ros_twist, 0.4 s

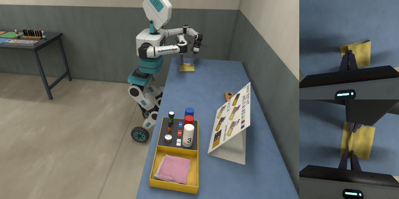R 316 127 35, 16 -15 -98, 15 -97 17, 11. L 410 142 35, -13 -19 -97, 15 -97 17, 4. Base. Camera 562 -1737 888, -25 78 -57, 96 29 -1

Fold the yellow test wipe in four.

right_twist: {linear: {x: 0.000, y: 0.002, z: -0.003}, angular: {x: -0.01, y: 0.00, z: 0.00}}
right_gripper: {position: 0.006}
left_twist: {linear: {x: 0.000, y: 0.001, z: -0.001}, angular: {x: 0.00, y: 0.00, z: 0.00}}
left_gripper: {position: 0.005}
cmd_vel: {linear: {x: 0.000, y: 0.000}, angular: {z: 0.000}}
